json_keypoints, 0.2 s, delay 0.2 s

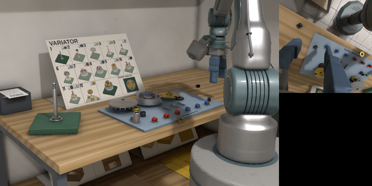R 388 -349 117, -1 3 -100, -14 99 3, 67. Base. Camera -404 795 460, 71 -65 -28, -68 -74 1
{"arm": {"points": [389.9, -352.0, 237.0, 394.4, -392.0, 115.9, 381.9, -305.9, 118.2]}, "base": [0.0, 0.0, 0.000]}

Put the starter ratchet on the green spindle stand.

{"arm": {"points": [481.1, -313.6, 202.5, 490.4, -338.6, 80.2, 465.5, -272.2, 85.4]}}
